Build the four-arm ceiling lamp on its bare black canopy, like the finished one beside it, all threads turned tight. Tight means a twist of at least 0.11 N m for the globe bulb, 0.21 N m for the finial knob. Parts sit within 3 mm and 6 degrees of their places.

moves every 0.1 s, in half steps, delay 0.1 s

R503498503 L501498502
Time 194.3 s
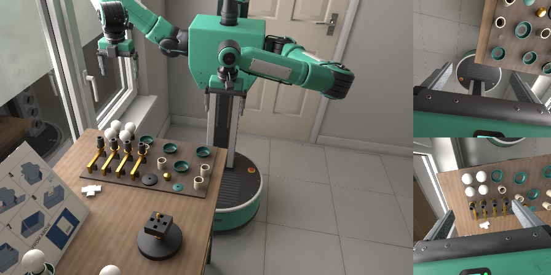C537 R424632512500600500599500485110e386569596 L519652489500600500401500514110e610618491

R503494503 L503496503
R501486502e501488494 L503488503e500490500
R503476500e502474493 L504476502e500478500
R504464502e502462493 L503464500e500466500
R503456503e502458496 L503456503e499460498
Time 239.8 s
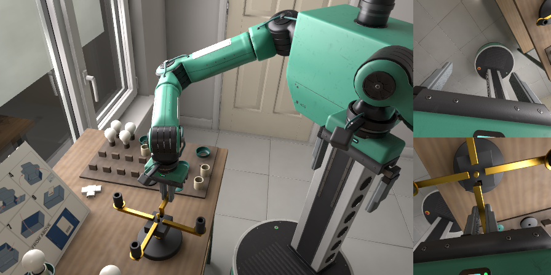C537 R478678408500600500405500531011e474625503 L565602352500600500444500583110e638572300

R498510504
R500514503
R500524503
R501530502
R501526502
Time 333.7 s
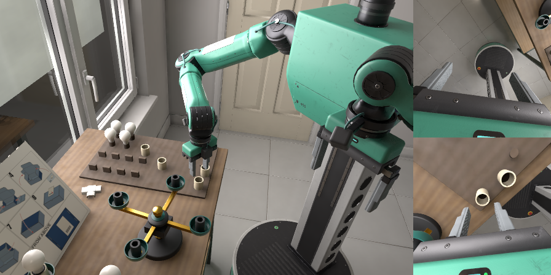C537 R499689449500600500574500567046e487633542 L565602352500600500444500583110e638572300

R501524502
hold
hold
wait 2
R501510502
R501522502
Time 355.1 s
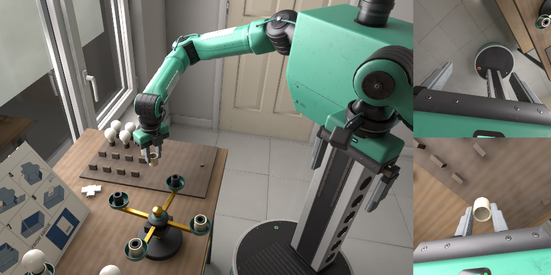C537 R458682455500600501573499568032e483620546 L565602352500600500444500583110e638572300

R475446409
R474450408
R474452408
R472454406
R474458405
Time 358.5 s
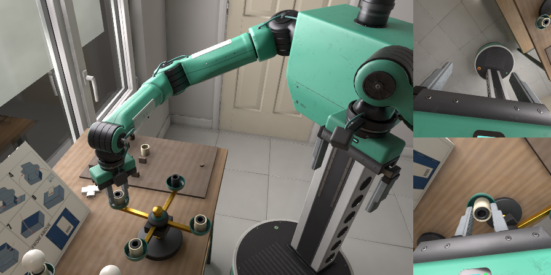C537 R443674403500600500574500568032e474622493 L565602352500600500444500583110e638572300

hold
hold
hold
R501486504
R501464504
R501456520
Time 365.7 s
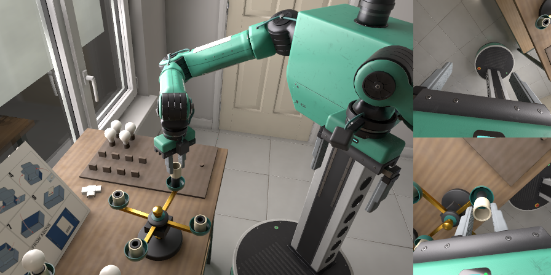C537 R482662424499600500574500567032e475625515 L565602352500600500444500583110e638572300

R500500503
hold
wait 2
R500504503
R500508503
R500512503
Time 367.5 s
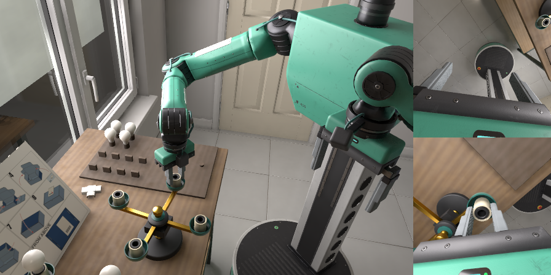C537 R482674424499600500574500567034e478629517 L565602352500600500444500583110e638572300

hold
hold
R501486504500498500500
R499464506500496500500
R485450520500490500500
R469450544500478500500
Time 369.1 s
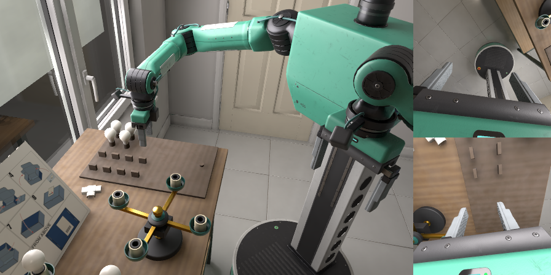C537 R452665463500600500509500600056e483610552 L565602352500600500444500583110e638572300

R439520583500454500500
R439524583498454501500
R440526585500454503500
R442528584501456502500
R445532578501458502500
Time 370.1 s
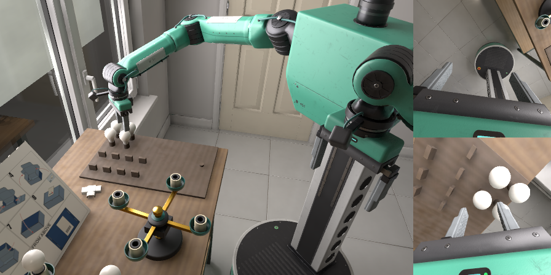C537 R423682501501600499441501580056e490605565 L565602352500600500444500583110e638572300

R503500500
hold
hold
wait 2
R503496497
hold
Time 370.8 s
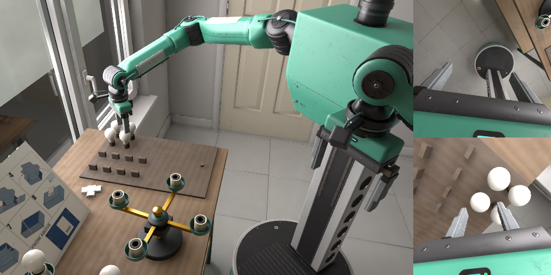C537 R423684502501600500440501580056e490606564 L565602352500600500444500583110e638572300

hold
hold
R506516498
R506536495
R507546496
R504542499
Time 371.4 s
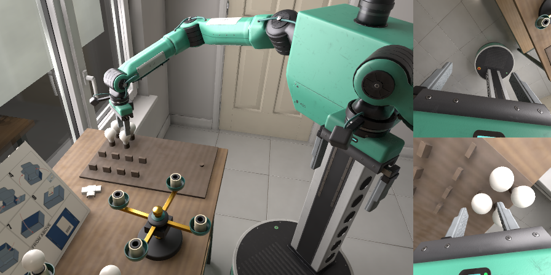C537 R424688501501600500440501580056e489607564 L565602352500600500444500583110e638572300

R503528500
R500512500
R503502500
R503500500500498500484
R503498500
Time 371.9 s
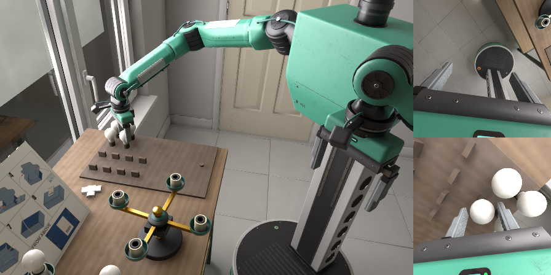C537 R424695501501600499440501580056e489610562 L565602352500600500444500583110e638572300

hold
hold
R503492500
R502472499501500502496
R503448495501498502500
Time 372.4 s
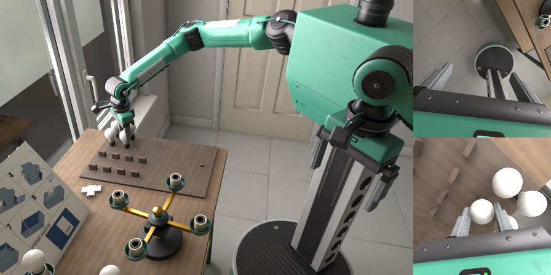C537 R424694501501600500440501580044e489610562 L565602352500600500444500583110e638572300

R509432477500484500500
R516428453499468498500
R523434430500450500500
R527442413500438500500e474498465
R530450403500432500500e470500457
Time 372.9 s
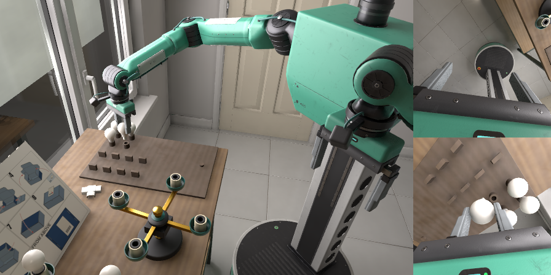C537 R427678490500600500420500560044e488606562 L565602352500600500444500583110e638572300

R530456401499430498500
R530460401499428498500
R531462399500428500500
R531466399500428500500
R531468399500426500500
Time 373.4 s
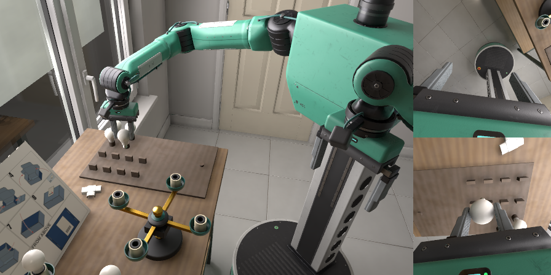C537 R434667464500600500400500499044e480608549 L565602352500600500444500583110e638572300

R533470398500426500500
R532470397500426500500
R532472397499426498500
R532474397497424500500
R533476398498424501500
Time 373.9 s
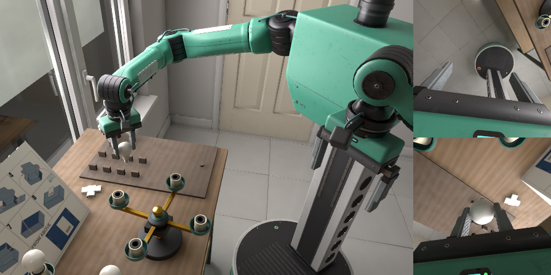C537 R442660437501600500423501436044e472609528 L565602352500600500444500583110e638572300

R531476399498424501500
R532478397500426500500
R532480397500426500500
R532480397498424501500
R532482397498422501500
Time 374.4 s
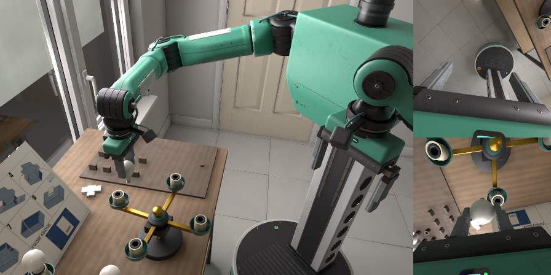C537 R450654409500600501482501402044e468607503 L565602352500600500444500583110e638572300

R532486397498422501500
R532488397498424501500
R530492398498424501500
R530494398498424501500
R531502402498426501500
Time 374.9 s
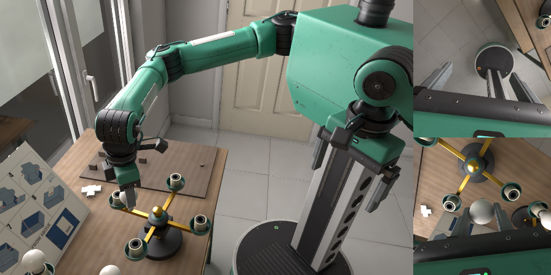C537 R458651381500600501551500414044e471603477 L565602352500600500444500583110e638572300

R527510413498434501500
R519522441498454501500
R510530471498474501500
R503522495
hold
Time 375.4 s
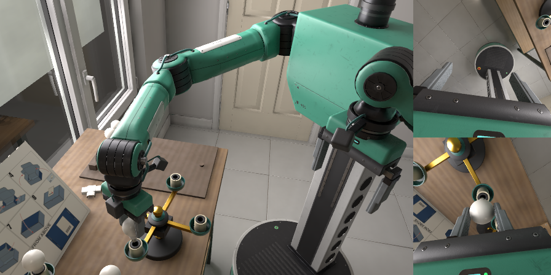C537 R463656364499600500582501443044e479602457 L565603351500600500444500583110e638572300

R500498503500500500500
hold
hold
R501498504
hold
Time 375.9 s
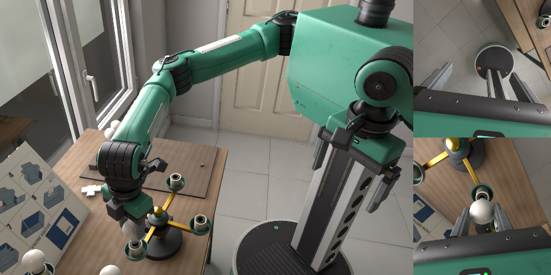C537 R463657364499600500582501443044e479602457 L565602351500600500444500583110e638572300

hold
R502502506
R504506505
R503512503
R503514503
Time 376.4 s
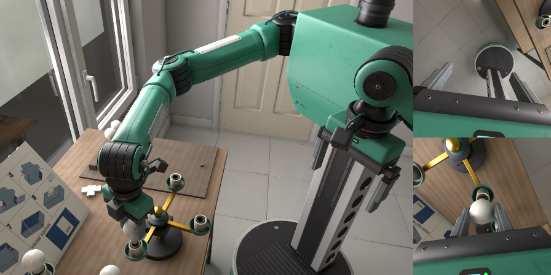C537 R464658364499600500582501443044e479603457 L565602352500600500444500583110e638572300

R503516503
R503512503
R503506503
hold
hold
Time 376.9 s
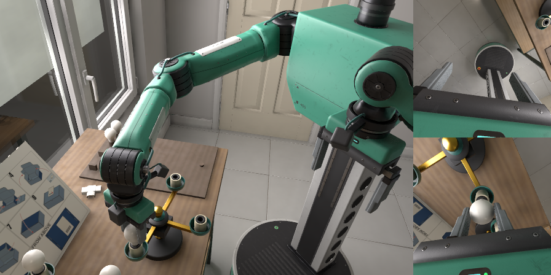C537 R464661364499600500582501443044e479604457 L565602352500600500444500583110e638572300

R502500506499544498500
R502500506500588497500
R502500506500608497500
R502500506502610499500
R502500506500610500500e508518494
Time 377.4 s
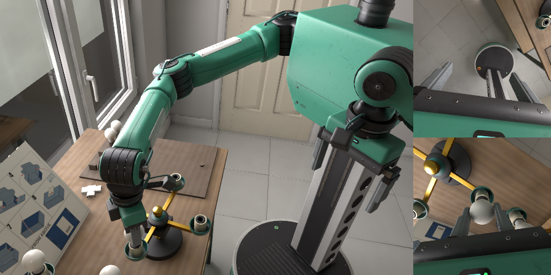C537 R464661364500600501536501407044e480605457 L565603352500600500444500583110e638572300

R501500504500610500500
R501500504499612498500
R501500504499612498500
R502500506500610500500
R501500504500608500500
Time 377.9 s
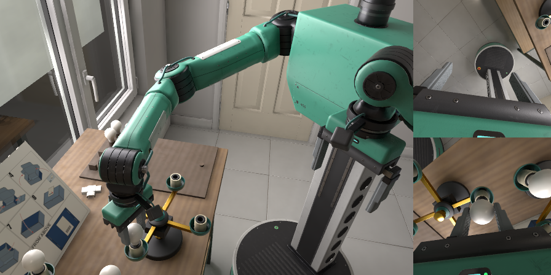C537 R464661364500600500441500420044e481608457 L565602352500600500444500583110e638572300

R501500504502608499500
R501500504500610500500e509518492
R502500506500610500500
R501500504499608498500
R501500504500608497500
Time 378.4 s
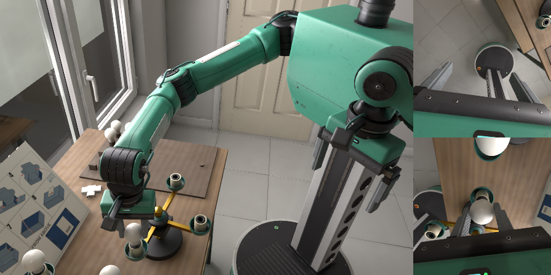C537 R464661364500600500400500506044e482612457 L565602352500600500444500583110e638572300

R503500503502610499500
R503500503500610500500
R501500504500608500500e512520493
R501500504499608498500
R501500504500610500500
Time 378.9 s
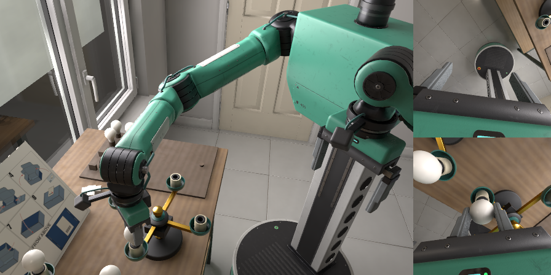C537 R464661364500600499450500587044e483616456 L565602352500600500444500583110e638572300

R501500504500610500500
R501500504500610500500
R501500504502608499500
R501500504500608497500e518520488
R502500506500610500500
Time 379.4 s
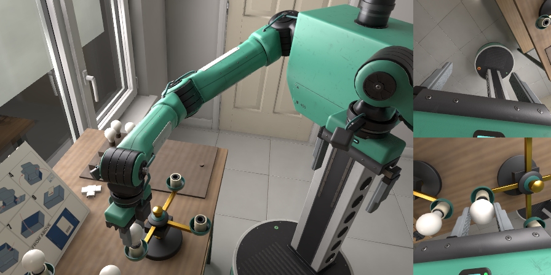C537 R464661364500600500546500589044e486620455 L565602352500600500444500583110e638572300

R502500506500610500500
R502500506500608500500
R502500506502604499500
R502500506502578499500
R502500506502548499500
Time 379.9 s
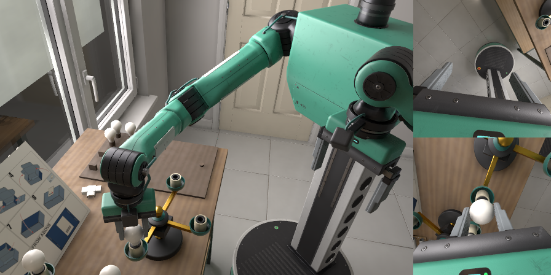C537 R464661364499600500599501513044e489625453 L565603352500600500444500583110e638572300

R502500506500522500500
hold
hold
R501500504502500499510
hold
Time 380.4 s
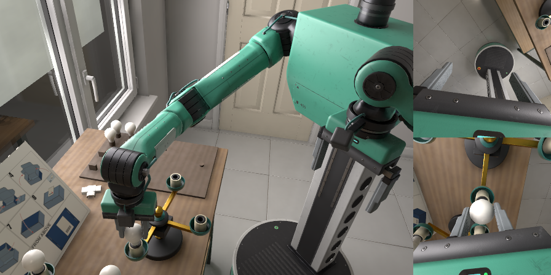C537 R464661364499600500600501498044e490626453 L565602352500600500444500583110e638572300

hold
hold
R501498502499492498500
R503498503499456498500
R501496504498416501500
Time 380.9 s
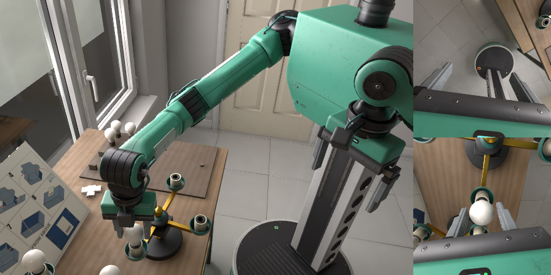C537 R464662364500600500600500504054e490626453 L565602352500600500444500583110e638572300

R500496503498396501500
R500496503500392500500e492482499
R500496503500392500500
R501496504500392500500
R501496504498394501500
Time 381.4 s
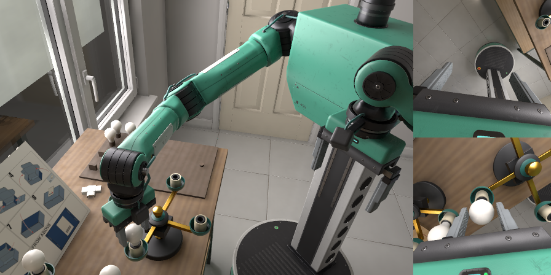C537 R464662364500600500556500583054e487622454 L565602352500600500444500583110e638572300

R501498504498394501500
R500498503500392500500
R501496502500392500500
R501498502499392498500
R501498504500392500500e497488497
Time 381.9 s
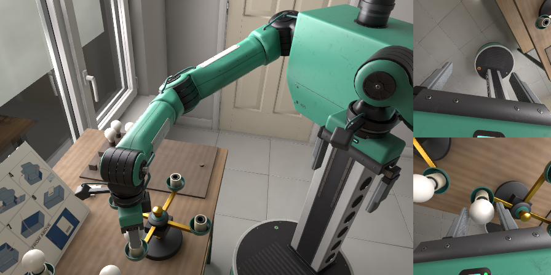C537 R464661364500600500462500592054e484617456 L565602352500600500444500583110e638572300

R501498504500392500500
R503498503500394500500
R500496503497394500500
R501496504499392498500
R501498504500392500500
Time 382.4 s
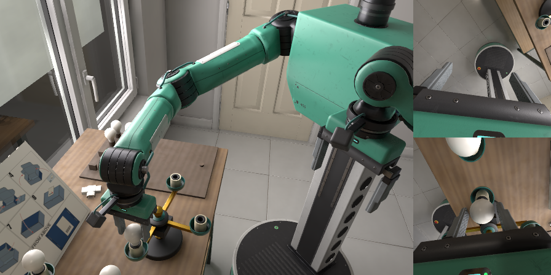C537 R464661364500600500402501520054e482613457 L565602352500600500444500583110e638572300

R501498502498392501500
R501498502498392501500e501492494
R501498504500392500500
R501498504500394500500
R500496503500394500500
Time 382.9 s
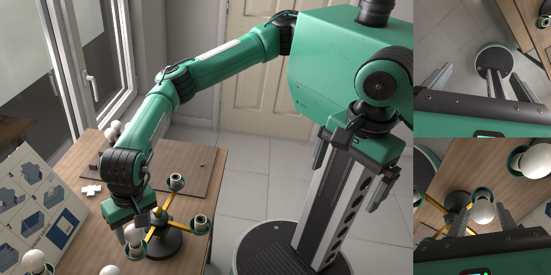C537 R464662364500600501429501429054e481610457 L565602352500600500444500583110e638572300

R500498503500392500500
R501498504500392500500
R501498504500392500500
R503496503500398500500
R500498503500424500500e503498495
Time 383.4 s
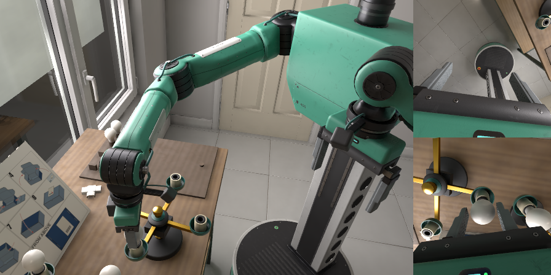C537 R464661364500600501519501402054e480606457 L565602352500600500444500583110e638572300

R500498503499452498487
R501498504499478498500
hold
hold
R501498504500508500500
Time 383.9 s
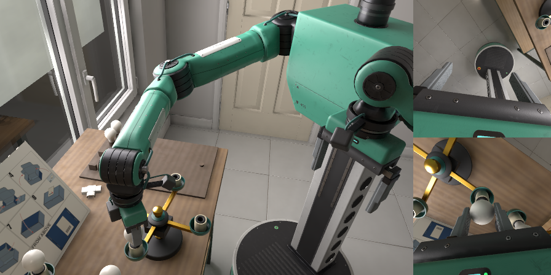C537 R464661364500600501548500412044e480606457 L565602352500600500444500583110e638572300

R501498504500544500496
R501498504500582500500
R501498504500602500500
R501498504500608500500
R501498504500608500500e508516494
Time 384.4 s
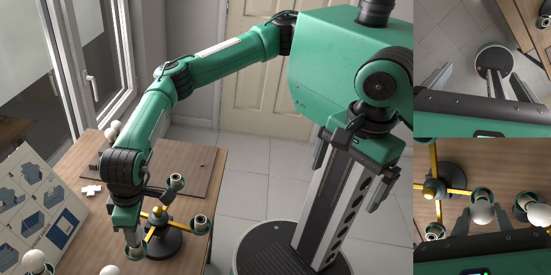C537 R464662364500600500491500400044e480607457 L565602352500600500444500583110e638572300

R501498504502608499500
R501498504502608499500
R501498504502608499500
R504498505500608500500
R504498505500608500500
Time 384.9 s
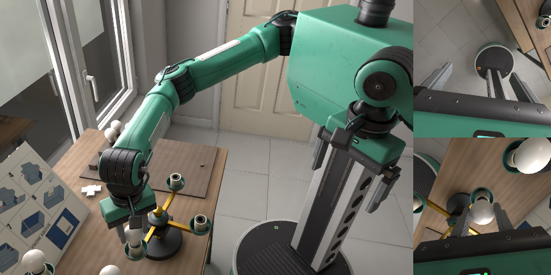C537 R464662364500600500412500453044e481610457 L565602352500600500444500583110e638572300

R502498506502608499500e511518491
R501500504502608499500
R503500503502606499500
R504500505500606500500
R504498505499608498500
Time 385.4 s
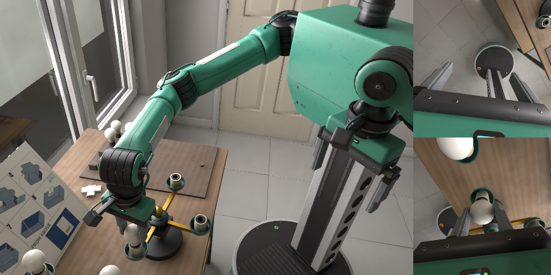C537 R464662364500600500412500547044e482614456 L565602352500600500444500583110e638572300

R502500506499608498500
R501500504500608500500
R503500503500608500500e514518489
R503500503499608498500
R503500503499606498500
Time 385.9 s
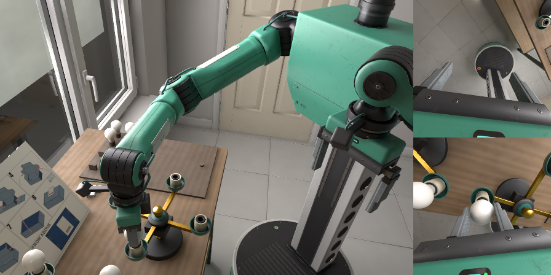C537 R464662364499600500491500600044e484617456 L565602352500600500444500583110e638572300

R503500503500606500500
R503500503500608500500
R501498504500608500500e517520489
R501498504500608500500
R501500504500608500500
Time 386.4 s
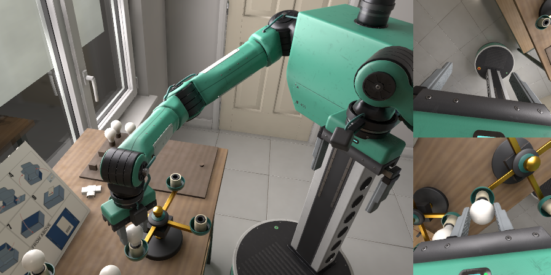C537 R464662364499600500577501563044e487622455 L565603352500600500444500583110e638572300

R503500503500602500500
R503500503500576500500
R501498504499548498500
R501498504499522498500
hold
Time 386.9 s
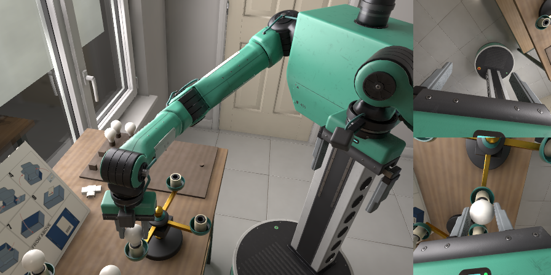C537 R464662364499600500600501500044e490626453 L565602352500600500444500583110e638572300

hold
R501498504500500500510
hold
hold
hold
R501498502500494500500
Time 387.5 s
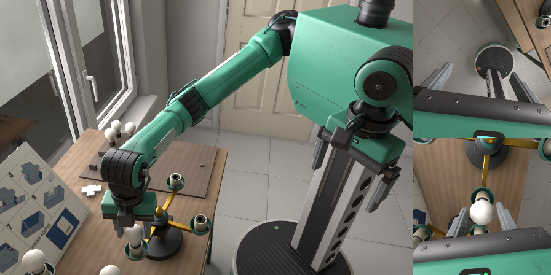C537 R464662364499600500600501499054e490626453 L565602352500600500444500583110e638572300

R501498502500456500500
R501498502500416500500
R499498506500396500500
R501496504500394500500
R503498503499394498500e493486501
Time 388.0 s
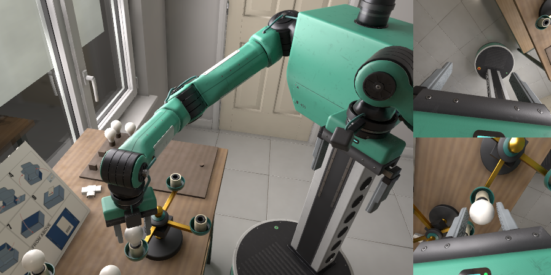C537 R464662364499600500588500547054e488623454 L565602352500600500444500583110e638572300

R500496503499392498500
R500498503498392501500
R500498503498392501500
R503498503500392500500
R501496502500392500500
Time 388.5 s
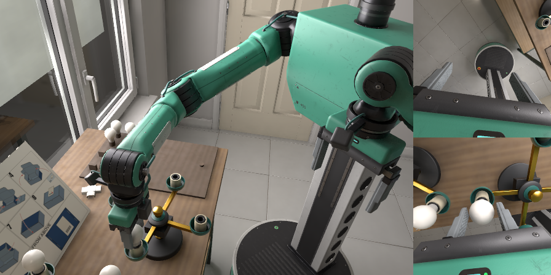C537 R464662364500600500510500600054e485619456 L565602352500600500444500583110e638572300

R501498504500394500500
R501498504499394498500
R501498504497392500500e497492500
R500496503498392501500
R503498503500392500500
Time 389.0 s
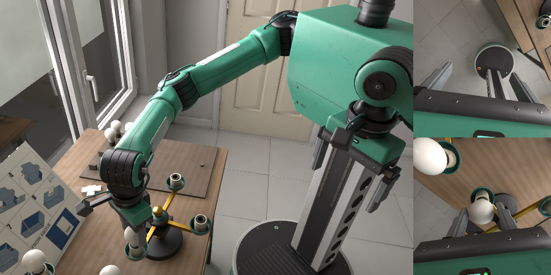C537 R464662364500600500423501564054e483615457 L565602352500600500444500583110e638572300

R501498502500392500500
R500498503500392500500
R501496504500394500500
R501496504497394500500
R503498503497392500500
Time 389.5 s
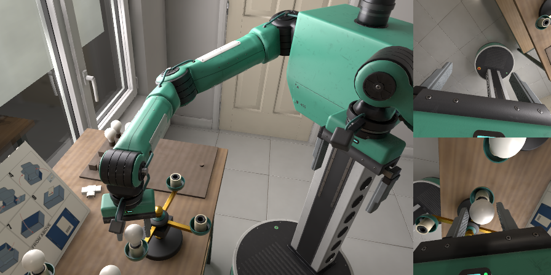C537 R464662364500600501404501471054e481611457 L565602352500600500444500583110e638572300

R501498504500392500500
R500498503500392500500e504494492
R500496503500392500500
R503498503500392500500
R500496503498394501500
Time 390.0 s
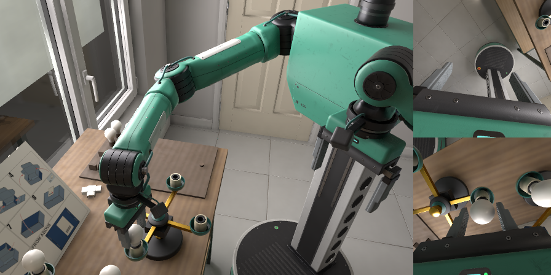C537 R464662364500600501471501404054e480608457 L565602352500600500444500583110e638572300

R500498503498398501500
R501498504500422500500
R501498504500452500487
R500498503500480500500
R501498504500494500500
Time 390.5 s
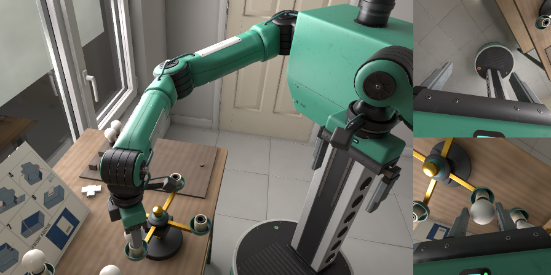C537 R464662364500600500546500411044e480605457 L565602352500600500444500583110e638572300

hold
R501498504500508500496
R500498503500544500500
R501500504500584500500
R501500504500604500500e508518494
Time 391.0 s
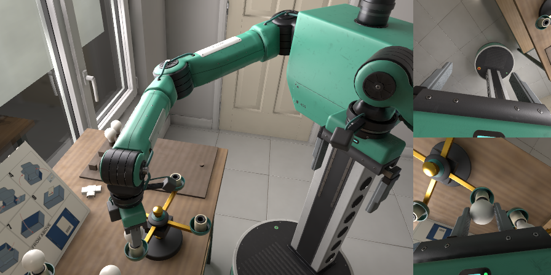C537 R464662364500600501537501407044e480605457 L565602352500600500444500583110e638572300

R501500504500606500500
R501500504500608500500
R501500504500608500500
R501500504500608500500
R501500504499608498500
